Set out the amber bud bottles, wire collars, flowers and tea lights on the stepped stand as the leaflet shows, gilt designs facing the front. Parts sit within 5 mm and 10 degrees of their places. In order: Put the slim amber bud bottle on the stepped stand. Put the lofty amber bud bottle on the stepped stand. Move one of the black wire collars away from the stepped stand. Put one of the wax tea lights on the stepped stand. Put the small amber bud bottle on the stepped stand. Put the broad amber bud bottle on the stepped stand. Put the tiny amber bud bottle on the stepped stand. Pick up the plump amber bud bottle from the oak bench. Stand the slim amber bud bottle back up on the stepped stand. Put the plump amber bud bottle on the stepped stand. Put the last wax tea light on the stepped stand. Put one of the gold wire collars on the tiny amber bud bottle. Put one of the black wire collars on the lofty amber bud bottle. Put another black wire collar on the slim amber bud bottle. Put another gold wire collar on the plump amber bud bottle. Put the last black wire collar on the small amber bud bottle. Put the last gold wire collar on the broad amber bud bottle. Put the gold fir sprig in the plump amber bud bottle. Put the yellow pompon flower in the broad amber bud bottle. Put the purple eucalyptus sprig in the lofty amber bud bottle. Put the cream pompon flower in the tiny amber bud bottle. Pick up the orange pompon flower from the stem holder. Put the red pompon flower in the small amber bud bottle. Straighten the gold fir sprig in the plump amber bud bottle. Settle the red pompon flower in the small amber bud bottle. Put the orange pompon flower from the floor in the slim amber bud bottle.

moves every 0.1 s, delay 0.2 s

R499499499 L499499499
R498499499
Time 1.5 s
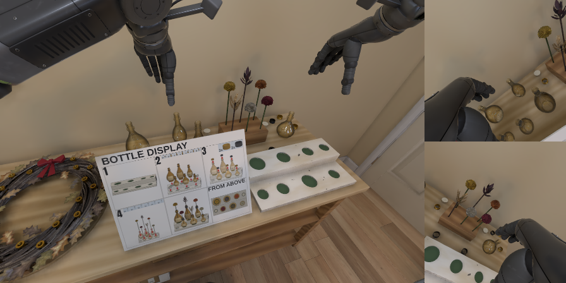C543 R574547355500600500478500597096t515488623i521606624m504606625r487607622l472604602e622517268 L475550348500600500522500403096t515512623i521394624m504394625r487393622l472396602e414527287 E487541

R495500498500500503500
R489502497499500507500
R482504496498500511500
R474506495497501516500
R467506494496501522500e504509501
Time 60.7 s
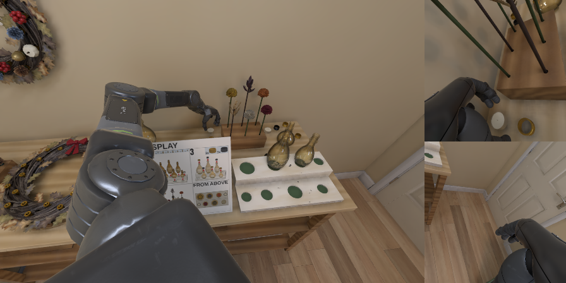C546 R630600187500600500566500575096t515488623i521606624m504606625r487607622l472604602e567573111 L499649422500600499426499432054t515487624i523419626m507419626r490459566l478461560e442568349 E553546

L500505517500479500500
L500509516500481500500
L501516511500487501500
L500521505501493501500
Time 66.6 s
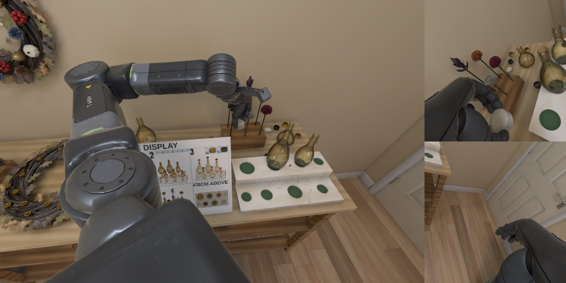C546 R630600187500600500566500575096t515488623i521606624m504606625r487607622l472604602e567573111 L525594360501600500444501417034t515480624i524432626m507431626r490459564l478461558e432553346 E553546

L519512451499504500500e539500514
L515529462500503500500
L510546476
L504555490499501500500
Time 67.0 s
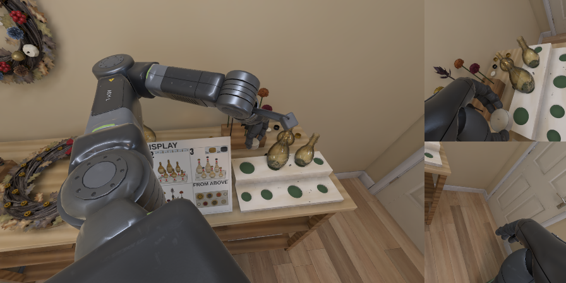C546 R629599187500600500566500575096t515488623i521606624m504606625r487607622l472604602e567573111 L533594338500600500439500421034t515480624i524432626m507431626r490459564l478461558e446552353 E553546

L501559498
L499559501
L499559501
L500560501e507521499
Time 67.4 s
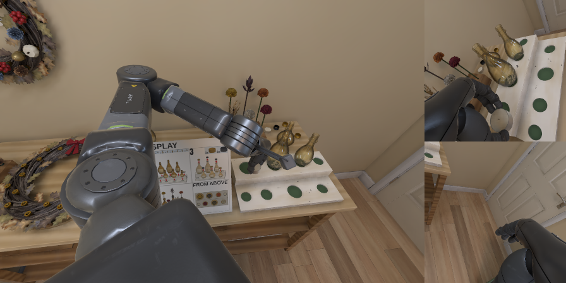C546 R629600187500600500566500575096t515488623i521606624m504606625r487607622l472604602e567573111 L535616331500600500438500422034t515480624i524432626m507431626r490459564l478461558e453560354 E553546

L500559501e510521498
L500558501e511523497
L500551501e509522497
L500539501e508518497
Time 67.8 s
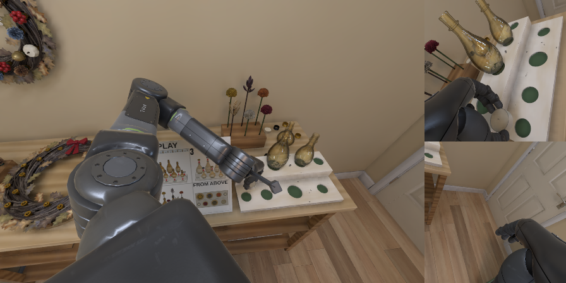C546 R629600187500600500566500575096t515488623i521606624m504606625r487607622l472604602e567573111 L535640331500600500437500422034t515480624i524432626m507431626r490459564l478461558e456569354 E553546

L500523501e505511498
L500511500
R500499501
L500499501
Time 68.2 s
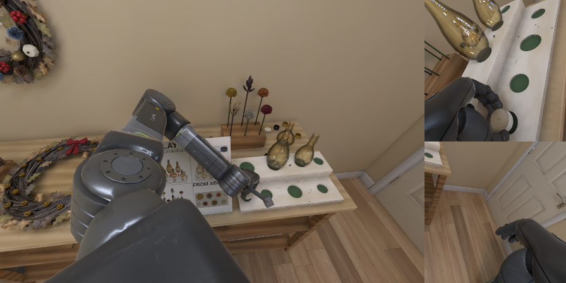C546 R629599187500600500566500575096t515488623i521606624m504606625r487607622l472604602e567573111 L535657331500600499437499422034t515480624i524432626m507431626r490459564l478461558e459576352 E553546

hold
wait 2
L501504502
L501508503
L501510502
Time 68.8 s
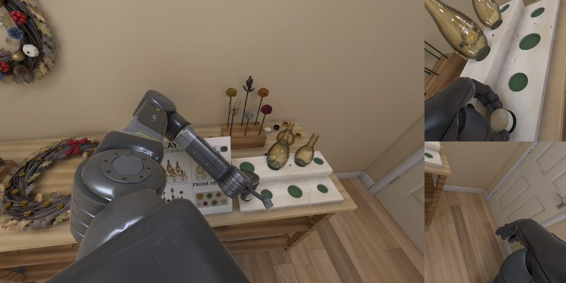C546 R629599187500600500566500575096t515488623i521606624m504606625r487607622l472604602e567573111 L535657331500600500437500422034t515480624i524432626m507431626r490459564l478461558e459576352 E553546

L500508501t500498500i500501500
L500505501t500499500m500501500
Lt500501500i500499500m500499500
Lt500501500m500498500
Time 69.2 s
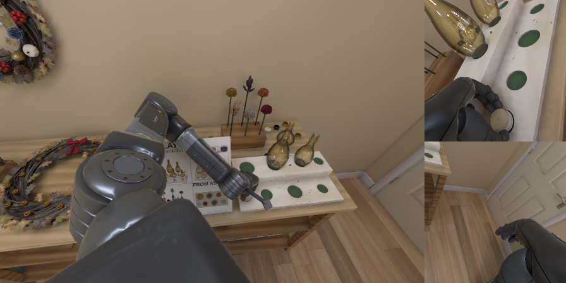C546 R629599187500600500566500575096t515488623i521606624m504606625r487607622l472604602e567573111 L535660332500600500438500422034t515480624i524432626m507431626r490459564l478461558e460578352 E553546

Lt500502500i500497500m500497500
Lt500503500i500497500m500497500
Lt500505500i500493500m500493500
Lt500502500i500493500m500495500r500500501l500500501
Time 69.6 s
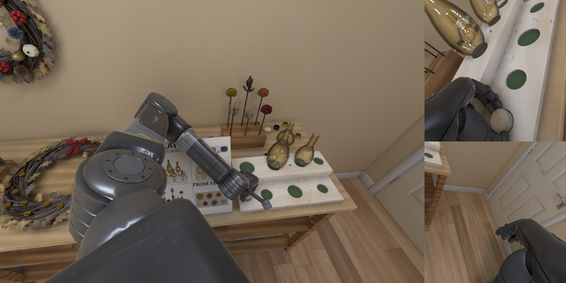C546 R629599187500600500566500575096t515488623i521606624m504606625r487607622l472604602e567573111 L535661332500600500438500422037t515481624i524430626m507429626r490459564l478461558e460578352 E553546

Lt500499500i499495500
Lt500498500
Lt500499500l501500501
Li500500499r500501501
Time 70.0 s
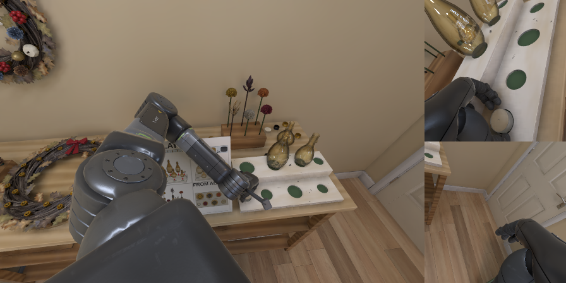C546 R629599187500600500566500575096t515488623i521606624m504606625r487607622l472604602e567573111 L535661332500600500438500422046t515484624i524423626m507423626r490459565l478461559e460578352 E553546

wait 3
L500489500t500501500i500499500m500498499
L500476500
L500463501500497500500
L500457501500495500500t500501500e496482504
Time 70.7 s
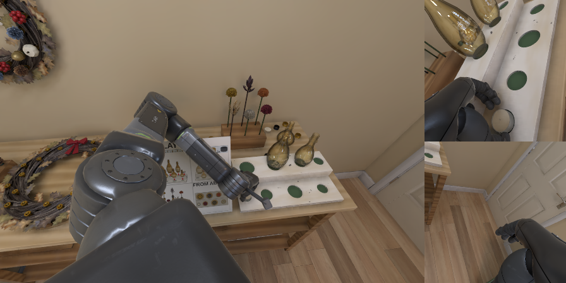C546 R629599187500600500566500575096t515488623i521606624m504606625r487607622l472604602e567573111 L535658331500600500438500422046t515484624i524422625m507423625r490460566l479461560e460578352 E553546

L501448501500493500500e498479505
L500445501500493501500e500479504
L500442501500492501500e501480504
L500442501500492500500e502479504
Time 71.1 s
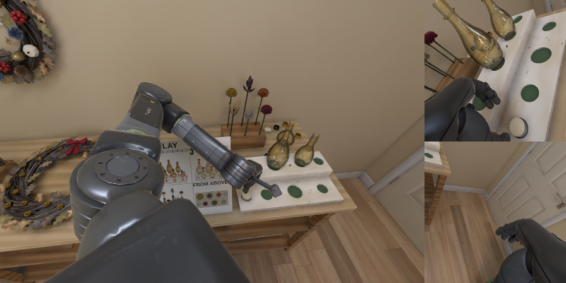C546 R629599187500600500566500575096t515488623i521606624m504606625r487607622l472604602e567573111 L536640332501600500443500417048t515485624i524422625m507421625r490460566l479461560e458571353 E553546

L498442502500491500500e503477504
L496443504500490501500
L490445507500487501500
L484447510499485500500
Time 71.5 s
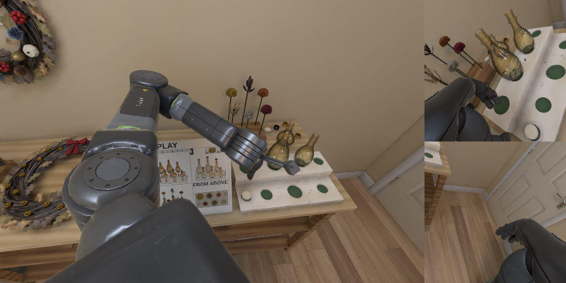C546 R629600187500600500566500575096t515488623i521606624m504606625r487607622l472604602e567573111 L535616332501600500454500411048t515485624i524422625m507421625r490460566l479461560e458562355 E553546

L476457513499483500500
L470467516500481501500
L466478519500480501500
L464487521500479501500
